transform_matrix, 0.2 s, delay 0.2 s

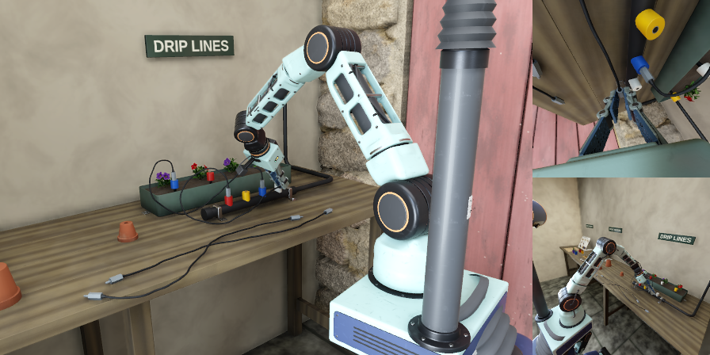R 585 -285 81, 15 -67 -73, 99 3 17, 13. Base. Camera -280 740 471, 65 -71 -27, -75 -67 -2
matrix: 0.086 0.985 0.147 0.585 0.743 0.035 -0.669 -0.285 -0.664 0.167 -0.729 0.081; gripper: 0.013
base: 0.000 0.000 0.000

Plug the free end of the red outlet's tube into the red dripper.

matrix: 0.432 0.855 0.288 0.599 0.760 -0.173 -0.627 -0.270 -0.486 0.489 -0.724 0.138; gripper: 0.000
